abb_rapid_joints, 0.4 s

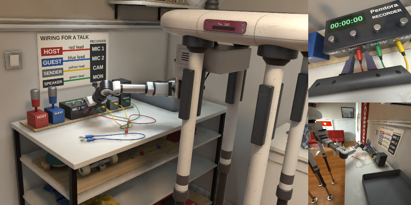R joints 49 74 -93 108 -145 69 65, 867 52 60, 70 1 -71, 1 -100 -1, 31. Torso joints 635. Base. Camera -467 974 600, 65 -71 -29, -73 -69 5
MoveAbsJ [49.4,74.1,-92.9,107.5,-145.4,69.1,64.6], vmax, fine, tool0;
g_MoveTo 31.0;
Set_torso [635.1];
Set_base [0.0,0.0,0.0];

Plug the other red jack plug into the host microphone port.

MoveAbsJ [50.1,74.7,-92.3,109.7,-144.7,70.7,65.1], vmax, fine, tool0;
g_MoveTo 31.6;
Set_base [0.2,0.1,0.0];
